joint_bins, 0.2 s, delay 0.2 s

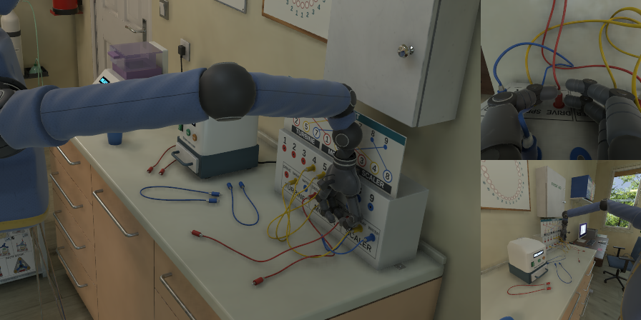R joints 114 38 -128 80 -68 21 29, 909 -397 984, 5 1 -100, -20 98 0, 10, tips 0 -16 158, 15 17 160, -15 16 160. Torso joints 686. Base. Camera 80 -1747 1909, 33 84 -44, 94 -34 5

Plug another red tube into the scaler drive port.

128 128 128 129 128 128 127 26 128 127 128 128 128 128 128 128 128 128 128 128 128
